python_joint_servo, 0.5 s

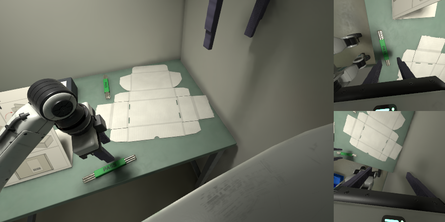R joints 149 -18 133 94 -145 -77 -47, 428 -370 382, 0 0 -100, 0 -100 0, 128. L joints 51 15 -57 102 53 -107 153, 427 27 111, 6 -11 -99, 99 -8 6, 56. Torso joints 397. Base. Head -27 51. Camera 138 -35 581, 56 -29 -77, -46 -89 0
right.servo_j([2.596, -0.307, 2.326, 1.634, -2.537, -1.350, -0.819])
right.gripper.move(0.128)
left.servo_j([0.886, 0.269, -0.994, 1.783, 0.934, -1.862, 2.666])
left.gripper.move(0.056)
torso.move(0.397)
base.move(0.000, 0.000, 0.000)
head.move(-0.478, 0.882)

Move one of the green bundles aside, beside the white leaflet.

left.servo_j([0.872, 0.255, -1.030, 1.738, 0.913, -1.933, 2.737])
